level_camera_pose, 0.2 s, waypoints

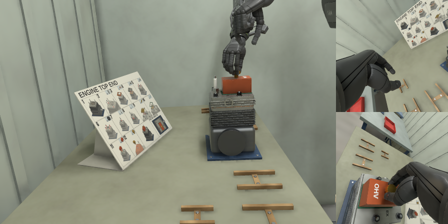R 229 164 1014, 0 100 -1, -54 0 -84, 19, tips 11 24 104, 15 54 105, 2 57 105, -11 48 102, -23 52 92. L 193 47 749, -1 100 0, 100 1 -9, 9, tips 13 -24 104, 13 -55 105, 5 -37 62, -8 -34 56, -18 -33 50. Base. Camera 1184, -2 27 96, 100 8 0
R557541504500600499446500416019t500500500i500500500m500500500r500500500l500500500 L548512437499600500600501491009t500500500i500500500m500500500r500500500l500500500 B500500500

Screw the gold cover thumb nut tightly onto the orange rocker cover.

R557541504501600499446500416000t509539478i502477490m502485494r500501500 L548512437500600500600500491009i500501500
